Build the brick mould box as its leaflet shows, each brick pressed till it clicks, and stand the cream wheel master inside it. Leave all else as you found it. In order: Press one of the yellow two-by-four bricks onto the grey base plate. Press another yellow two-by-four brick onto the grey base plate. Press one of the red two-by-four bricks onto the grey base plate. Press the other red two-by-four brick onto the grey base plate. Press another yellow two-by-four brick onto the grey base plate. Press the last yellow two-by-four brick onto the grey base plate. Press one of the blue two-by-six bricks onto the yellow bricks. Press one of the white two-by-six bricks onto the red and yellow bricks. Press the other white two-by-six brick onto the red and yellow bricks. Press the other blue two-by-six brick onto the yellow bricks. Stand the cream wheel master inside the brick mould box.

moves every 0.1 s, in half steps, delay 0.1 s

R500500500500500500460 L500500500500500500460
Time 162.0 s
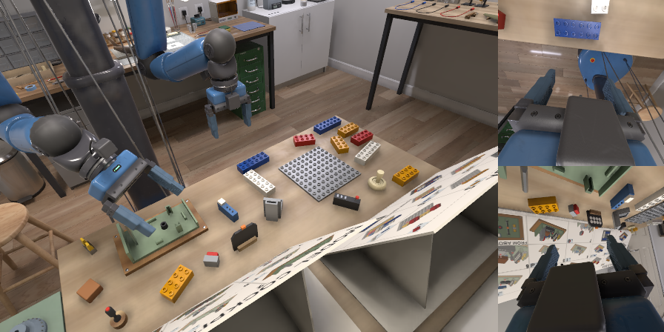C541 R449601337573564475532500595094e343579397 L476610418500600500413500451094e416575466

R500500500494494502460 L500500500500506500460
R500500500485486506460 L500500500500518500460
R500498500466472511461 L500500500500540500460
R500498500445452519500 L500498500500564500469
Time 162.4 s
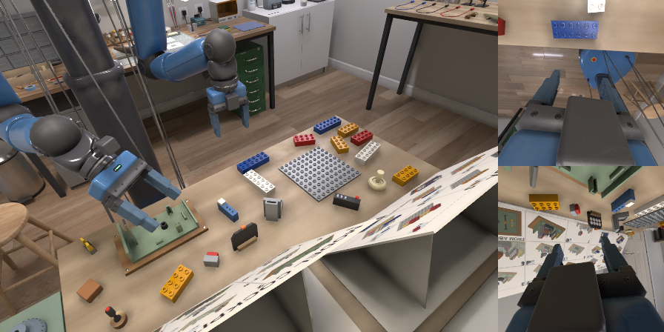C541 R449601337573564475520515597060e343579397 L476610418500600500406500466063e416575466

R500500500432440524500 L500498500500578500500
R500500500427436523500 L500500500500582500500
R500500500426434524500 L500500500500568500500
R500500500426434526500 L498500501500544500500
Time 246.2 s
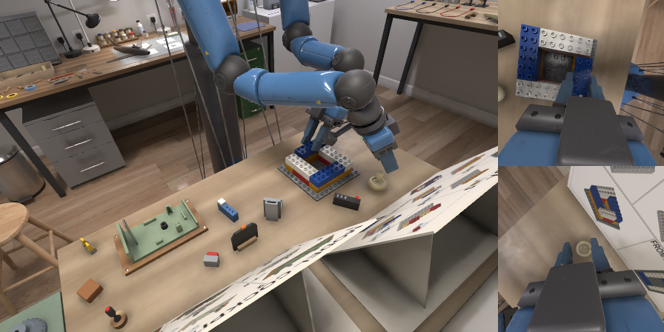C541 R572615378550587503508500400037e480572425 L530621407461588473444500583030e532575499

hold
hold
L498500494
L496500489
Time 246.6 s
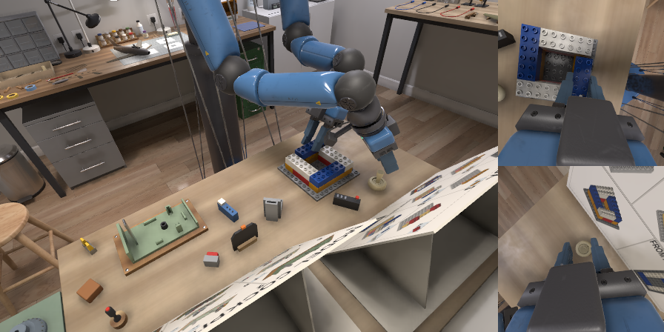C541 R572615377550587503507500400037e480572424 L530622407461588474444500583030e532575499

L496500491
L499502496
L500504500
L500506500
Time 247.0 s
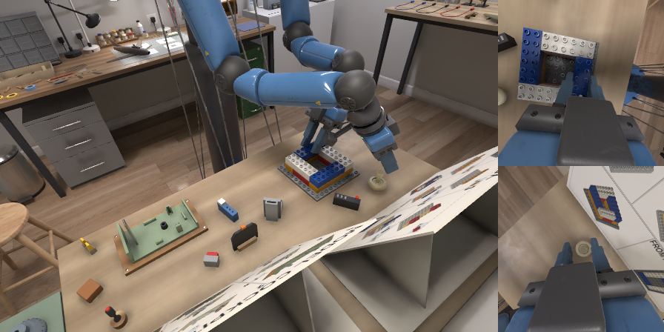C541 R572615377550587503507500400037e480572425 L530622405461588474444500583030e532574498

L500514500
L501522502502500499500
L501530502503500497500
L501538502
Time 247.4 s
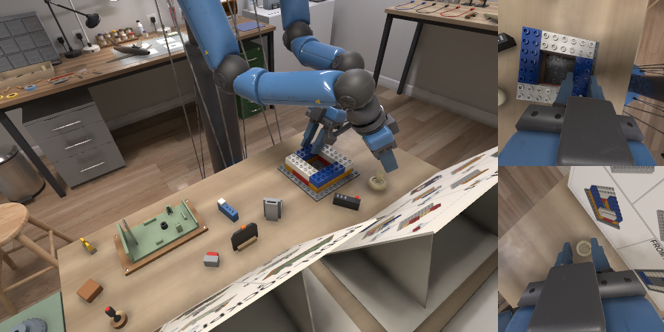C541 R572614378550587503507499400037e480572425 L530623405461588473444501583030e532574497

L501540502
L501540502
hold
hold
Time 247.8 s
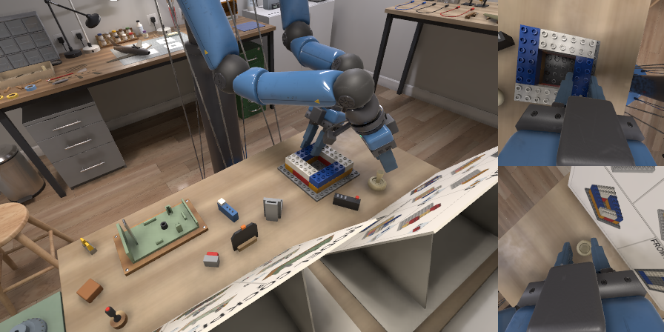C541 R572614378550587503507499400037e480572425 L530624405461588473444501583031e532574497

L501534502505500496500
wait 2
R504516494 L501528502503500497500
R503528492502500499486 L501524502
R503532492 L500518500501500497500
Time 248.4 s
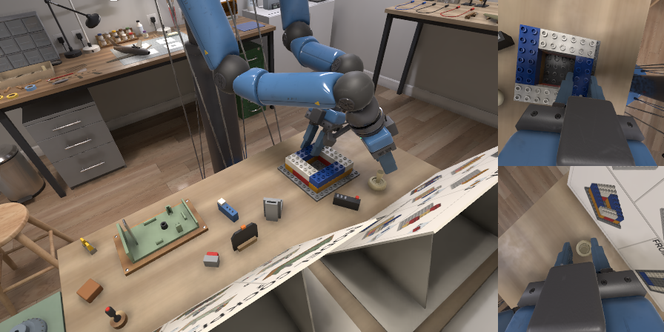C541 R572616378550587503507500400037e480572424 L530624405461588473444501583030e532574497

R502532495 L500514500
R500526496 L500510500
R499518498 L500504500
R500510500
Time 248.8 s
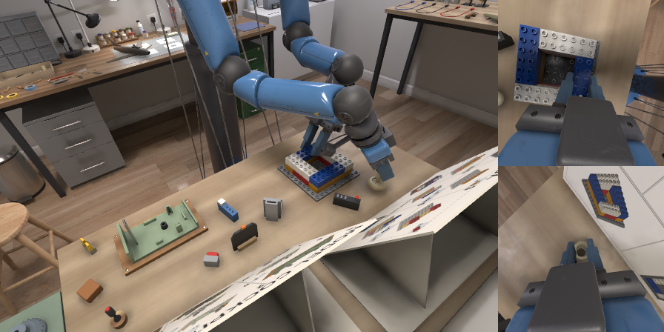C541 R572623377550586504507500400023e480572424 L530624405461588473444501583030e532574498

hold
hold
R500500500500500500486 L500504500502500499510
R499500498
hold
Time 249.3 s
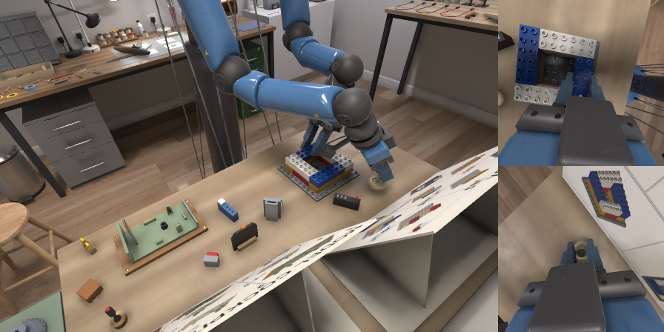C541 R572623377550586504507500400023e480572424 L530624405461588473445500583030e532574498

hold
hold
hold
hold
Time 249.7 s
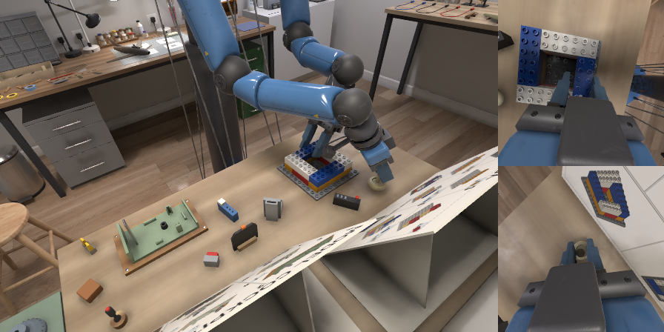C541 R572623377550586504507500400021e480572424 L530625405461588474445500583040e532574497

hold
R501494502 L500494500500500500510
R499472503500500500494 L500466500
R491448504 L499440503
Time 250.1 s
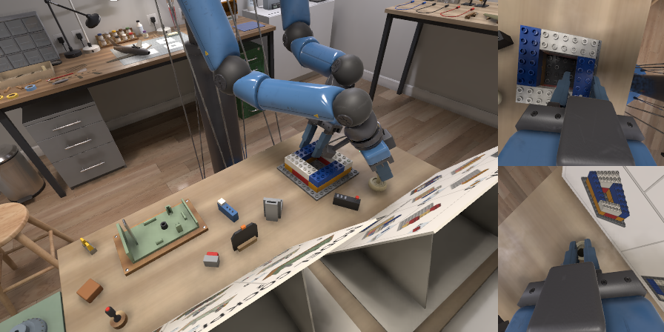C541 R572623377550586504507500400014e480572424 L530624405461588474445500583040e532574497

R465438515500502500500 L498448518
R440442529 L494470536
R423458540500502500500 L489480566
R414474543501504502500 L486482587
